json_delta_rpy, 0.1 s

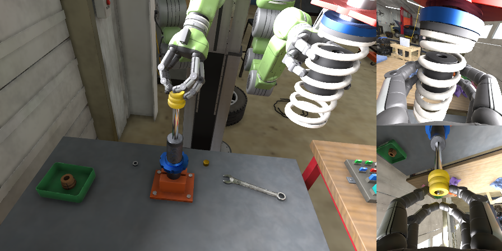R 597 -70 420, 62 -17 -76, 26 96 0, 34, tips 18 -25 146, 18 25 147, -18 7 141, -18 -7 141. L 637 227 541, 100 8 -1, 8 -98 18, 56, tips 17 37 145, 18 -35 146, -18 -51 147, -18 39 145. Base. Camera 1073 21 726, -75 -8 -65, -16 98 6

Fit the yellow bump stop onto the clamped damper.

{"right": {"position": {"x": 0.0, "y": 0.0, "z": -11.4}, "grip": 0.15}, "left": {"grip": 0.33}}
